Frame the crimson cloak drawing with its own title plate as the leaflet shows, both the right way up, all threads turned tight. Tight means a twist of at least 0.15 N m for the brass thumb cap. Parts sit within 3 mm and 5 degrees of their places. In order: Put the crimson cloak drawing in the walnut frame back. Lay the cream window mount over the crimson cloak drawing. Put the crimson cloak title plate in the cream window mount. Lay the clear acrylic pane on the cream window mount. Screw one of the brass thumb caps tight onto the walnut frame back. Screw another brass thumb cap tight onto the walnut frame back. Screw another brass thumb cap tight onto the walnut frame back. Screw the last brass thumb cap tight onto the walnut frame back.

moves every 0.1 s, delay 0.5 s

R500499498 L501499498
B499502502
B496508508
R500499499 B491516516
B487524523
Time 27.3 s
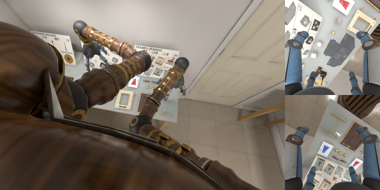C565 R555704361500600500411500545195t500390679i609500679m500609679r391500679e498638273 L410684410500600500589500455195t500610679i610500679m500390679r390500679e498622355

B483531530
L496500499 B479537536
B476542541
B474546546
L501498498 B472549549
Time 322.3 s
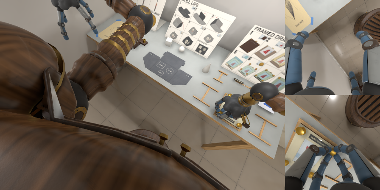C565 R623679305500600500445500584017t500482678i520499678m500519678r483500678e667590213 L409608411500600500589500455195t500610679i610500679m500390679r390500679e496579374

R498500501500550499500i475503484r524498485e489528498
R499500501501551500500
R499500501501552500500
R499500500500552500500e485530500
R499500500500552499500i476506485m496475484r524494485
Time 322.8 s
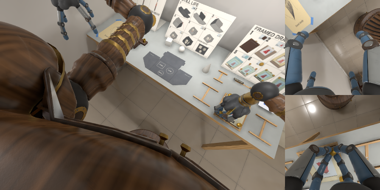C565 R623679305500600499536501593017t500482678i520499678m500519678r482500678e662604209 L409608411500600500589500455195t500610679i610500679m500390679r390500679e496579374

R499500501500552499500i476509486m493475485r523492486
R499500501500553500500i476511485m491475485r522490486e478533503
R499500500500554500500m489475485r522488486
R499500500500555499500e474533505
R500500500500554499500i476512485r522488486
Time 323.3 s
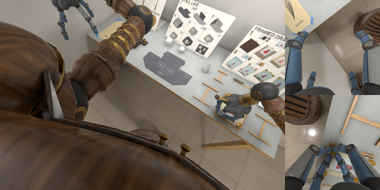C565 R623679305499600500598501522017t500482678i519495678m506519678r483504678e654621207 L409608411500600500589500455195t500610679i610500679m500390679r390500679e496579374

R500500500500538499500
R500499499500500500500t501518489i476514485m487475484r522486485
R499500499t501517489r523483485
Rt501517489i478515486m486475484
hold
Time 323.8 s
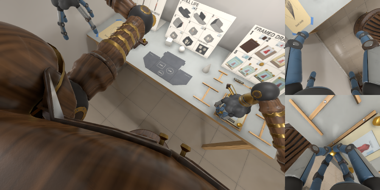C565 R623679305499600500570501429017t500482678i519496677m505519678r483504678e640639207 L409608411500600500589500455195t500610679i610500679m500390679r390500679e496579374

Rt501517490i480514487r525483484
Rt501516490i480511487m490476484r525486484
R498500498500499500500t501508496i491504495m496488494r512496494e506494501
R497501499500498499500t500501500i502496502m502501501r500501500e510489501
R498504499500490499500t500497501i503492502m504505503r496504502e518479500
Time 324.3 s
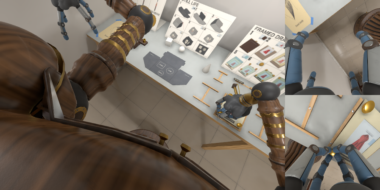C565 R623678306499600500563501423016t500482678i517498677m504518678r482504678e640640207 L409608411500600500589500455195t500610679i610500679m500390679r390500679e496579374

R499504499500478500500t500495502i503492501m503506502r495504502e520475499
R499504499499471501500t500494501i504496501m503506502r495503501e517478500
R498504499499465501500t500494501i505496500m501506500r495502500e516478501
R499503499500459500500t500492501i509498501m499506500r493499500e518474501
R499500499500456500500i509498501m498506500r494497500
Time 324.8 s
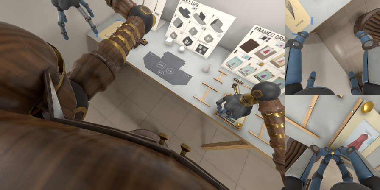C565 R624677305501600500568500427011t500485677i516504676m500515677r483501678e645634207 L410608411500600500589500455195t500610679i610500679m500390679r390500679e497579374

R499498499500455501500i507500502
R499499499500455501500i501501502m498502501e516472503
R500499500501456501500r500499500
R499499500500468501500i498501500
R499499499500486500500r500499500
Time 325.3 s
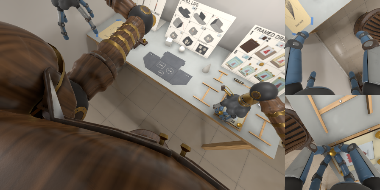C565 R623679305501600500600499495032t500474678i527498678m502526678r474502679e654621207 L409608411500600500589500455195t500610679i610500679m500390679r390500679e496579374

hold
hold
hold
hold
R500500500
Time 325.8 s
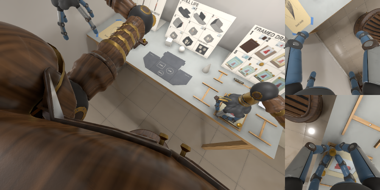C565 R623679305500600500587500549034t500473679i527500679m500527679r473500679e660610208 L409608411500600500589500455195t500610679i610500679m500390679r390500679e496579374

hold
hold
hold
R499499500t500502500i497500500m500497500r502500500
R500499500500502500500t500504500i495500500m500495500r504500500
R500499500500503501500t500504500m500495500r504500500
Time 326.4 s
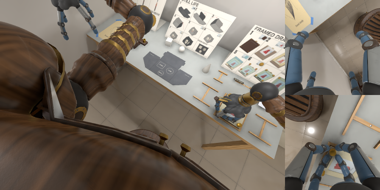C565 R623679305500600500588500548034t500473679i527500679m500527679r473500679e660610208 L409608411500600500589500455195t500610679i610500679m500390679r390500679e496579374

R499500499500507500500t500504500i495500500m500494500r505500500
R499500499500523500500t500504500i495500500m500494500r505500500e495511500
R500499499500538500500t500504500i495500500m500495500r505500500
R499500499500545500500t500504501i494500500m499500500r500499500
R499501499500547499500t500503498i494501496m498493496r506499496e483529500
R499501499500547499500t500510493i484503490m497483490r516498490
R499501499500547500500t500515490i477504484m496472483r527499484e480530502
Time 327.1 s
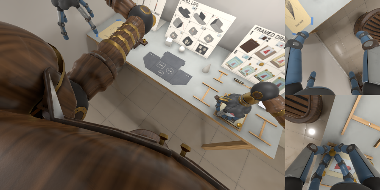C565 R623679305500600500592500539023t500478679i521500679m501521679r478500679e659613207 L409608411500600500589500455195t500610679i610500679m500390679r390500679e496579374

R499500499500547500500t500516491i476504485m494472483r528498484
R499500499500544500500t500514492i478506486m491473483r527495484e480527505
R499500499500528499500i477509486m487475484r525491485
Ri479511487m484476485r525487485
Ri480513487m482478486r524485485
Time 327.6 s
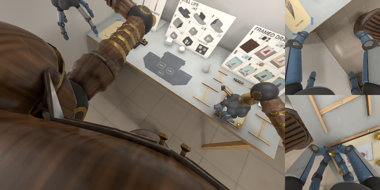C565 R623679306500600501585501448017t500483677i516496677m506519678r480503678e649628206 L409608411500600500589500455195t500610679i610500679m500390679r390500679e496579374

R499499499500500500500i481514488r525484485
Rm481478486r525483484
Ri482514488m481478486r526482483
Rt501511493i487511492m482483489r525482484
Rt500507496i486501492m495484490r520496489
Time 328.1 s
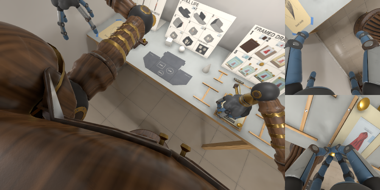C565 R623678306500600501556501417012t500483677i514494676m509515677r481508678e643636206 L409608411500600500589500455195t500610679i610500679m500390679r390500679e496579374

R500500500500500500500i485501491m495483489r521496488
Ri487501492m495484490r519496489
hold
Ri486502490r520496488
R499499499t500508495i485502490m495483489r521496488
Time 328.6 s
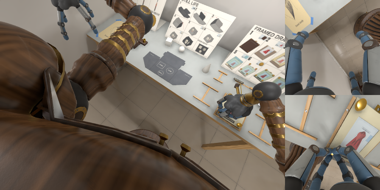C565 R624677306500600501556501417007t500487675i512499675m505513676r481504678e644635207 L409608411500600500589500455195t500610679i610500679m500390679r390500679e496579374

Rt500509494i484502489m495482488r522496486
Rt500510494i483502488m495481487r523496486
hold
Ri482502488m496480487r524496486
Rt500508495i486501491m496485490r520496488
Rt500499500i499501498m496498497r508496495
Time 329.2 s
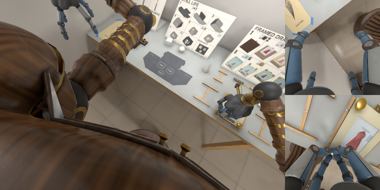C565 R624677305500600501556501417007t500486675i512498675m505513676r482504678e644635206 L409608411500600500589500455195t500610679i610500679m500390679r390500679e496579374

Rt500491503i511501502m496510502r497496500
Rt500489503i514501503m495513503r493497501
R500500500t500489504i512501504r491497503
Rt500496502
Rt500499500m500501501r498500501
hold
Rt500501499
hold
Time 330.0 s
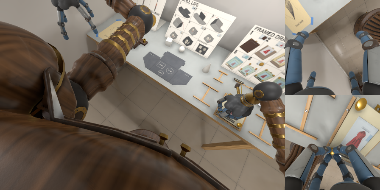C565 R624677305500600501556501417025t500477678i522499677m500522678r478500678e644635206 L409608411500600500589500455195t500610679i610500679m500390679r390500679e496579374

Rt500499500i502501500m500502499r499500499
R499496500500496500500t500493500i507501500m500507499r494500499
R497492500499490500500t500488500i512500500m500513500r488500500e514484506
R498485500499483500500t500484500i516500500m500517500r484500500e526467507
R502479500500478501500t500483500i518500500m500518500r482500500e526464506
R504475500500476501500t500482500i519500500m500519500r481500500e520470506
R506473501500471500500t500483500i519500500m500519500r481500500e518471507
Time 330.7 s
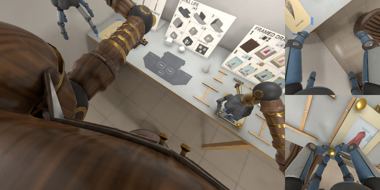C565 R624677305500600501557501418031t500474678i526500679m500525679r474500679e644635207 L409608411500600500589500455195t500610679i610500679m500390679r390500679e496579374

R511470502500463500500e519466506
R513469502500460501500m500507500r493500500e518464505
R512471503500463501500e515468505
R510477502500469500500e515464504
R508481501500475500500e517453502
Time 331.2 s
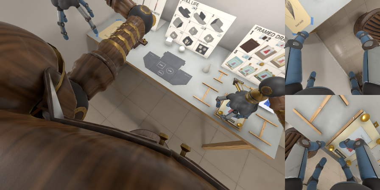C565 R625667306500600500584500445081t500449679i550500679m500550678r450500679e656618209 L409608411500600500589500455195t500610679i610500679m500390679r390500679e496579374

R506486501500482500500e514456501
R503490500500489500500e509469500
R501495499500494501500e504482502
hold
R500499500
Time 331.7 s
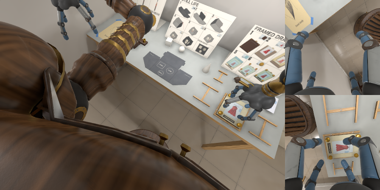C565 R631652307500600500600500510099t500441679i560500679m500559678r441500679e666596210 L409608411500600500589500455195t500610679i610500679m500390679r390500679e496579374

hold
hold
R499499499
hold
hold
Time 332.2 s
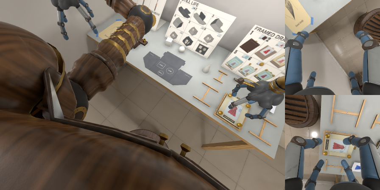C565 R633649308500600499597501525099t500441679i560500679m500559678r441500679e668587210 L409608411500600500589500455195t500610679i610500679m500390679r390500679e496579374

hold
hold
hold
hold
hold
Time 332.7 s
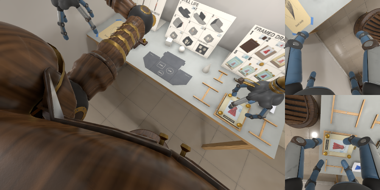C565 R633649308499600500597501525099t500441679i560500679m500559678r441500679e668587210 L409608411500600500589500455195t500610679i610500679m500390679r390500679e496579374

hold
hold
hold
hold
hold
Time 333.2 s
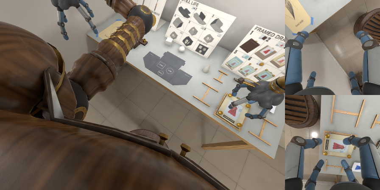C565 R633649308499600500597501525099t500441679i560500679m500559678r441500679e668587210 L409608411500600500589500455195t500610679i610500679m500390679r390500679e496579374

done
